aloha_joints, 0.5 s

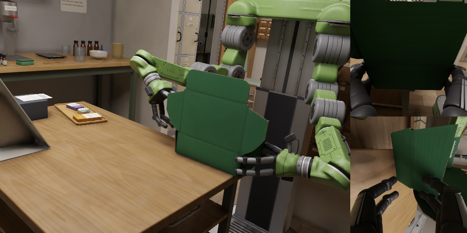R joints 12 6 74 27 100 -130 -40, 588 -106 961, 10 77 -63, -5 63 77, 51, tips 19 -32 147, 18 36 146, -18 31 146, -18 -31 147. L joints 26 4 62 15 131 -140 41, 530 155 903, 8 -99 -15, -100 -8 0, 126, tips 18 83 139, 18 -85 138, -18 -82 140, -18 82 141. Torso joints 645. Base. Camera 1355 527 1277, -74 -61 -30, -65 75 9
[0.446, 0.062, 1.088, 0.257, 2.289, -2.439, 0.708, 1.00, 0.018, 0.083, 0.139, 0.018, -0.085, 0.138, -0.018, -0.082, 0.140, -0.018, 0.082, 0.141, 0.211, 0.097, 1.291, 0.467, 1.751, -2.276, -0.701, 0.41, 0.019, -0.032, 0.147, 0.018, 0.036, 0.146, -0.018, 0.031, 0.146, -0.018, -0.031, 0.147, 0.645, 0.000, 0.000, 0.000]

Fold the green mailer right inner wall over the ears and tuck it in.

[0.446, 0.061, 1.089, 0.259, 2.287, -2.438, 0.708, 1.00, 0.018, 0.080, 0.141, 0.019, -0.081, 0.140, -0.017, -0.058, 0.148, -0.017, 0.057, 0.149, 0.096, 0.038, 1.312, 0.546, 1.611, -2.196, -0.671, 0.51, 0.019, -0.036, 0.147, 0.018, 0.043, 0.146, -0.018, 0.037, 0.146, -0.018, -0.037, 0.147, 0.645, 0.000, 0.000, 0.000]
